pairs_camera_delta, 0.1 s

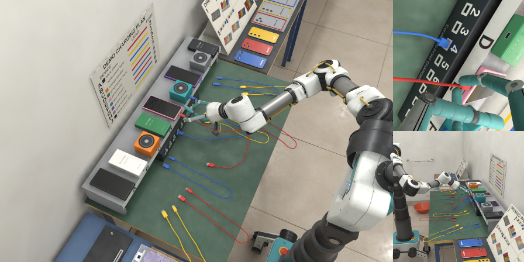R -39 -57 1560, -69 9 72, -59 -65 -49, 35, tips 0 53 154, 9 2 198, -9 2 198. Base. Camera 1385, -1 -55 -83

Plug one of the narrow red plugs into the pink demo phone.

position x=-4 y=-3 z=+1 rotation rx=+0.1 ry=+0.0 rz=+0.1 grip=-15 thumb thumb_x=+0 thumb_y=+0 thumb_z=+0 index index_x=-4 index_y=+1 index_z=-1 middle middle_x=+4 middle_y=+1 middle_z=-1 | base forward=+0 left=+0 turn_left=+0.0
